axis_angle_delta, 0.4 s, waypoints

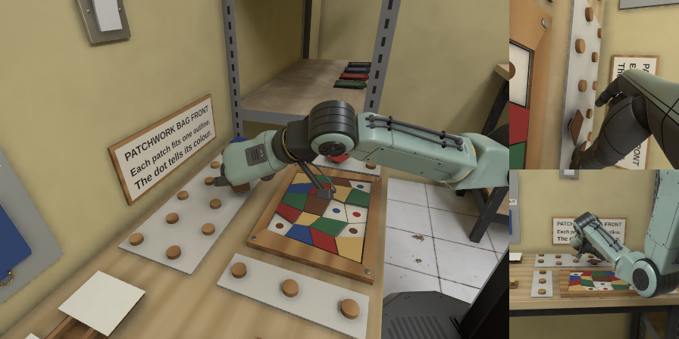R 645 -118 42, 17 -73 -66, 97 23 -1, 69, tips 20 -6 149, 20 113 150, 7 52 90, -13 48 80. Base. Camera 606 403 384, 2 -85 -53, -100 1 -4

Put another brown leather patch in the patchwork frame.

position: 0.1 -0.4 -0.1; rotation: 0.59 0.00 -0.81 23.0; gripper: 4.8; thumb: 0.0 1.6 0.0; index: 0.0 -1.4 -0.5; middle: 0.0 0.0 0.0; ring: 0.0 0.0 0.0
base: 0.0 0.0 0.0
